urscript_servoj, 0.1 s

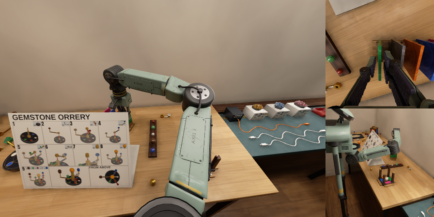R joints 19 108 -85 93 -72 94 -93, 682 263 90, 0 0 -100, 19 98 0, 17. Torso joints 591. Base. Camera 242 9 513, 78 8 -62, 10 -99 0
servoj([0.3254, 1.8820, -1.4889, 1.6266, -1.2587, 1.6341, -1.6234])
rq_move(219)
set_torso([0.591])
set_base([0.000, 0.000, 0.0000])

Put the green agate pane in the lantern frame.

servoj([0.3254, 1.8824, -1.4882, 1.6260, -1.2579, 1.6349, -1.6237])
rq_move(255)
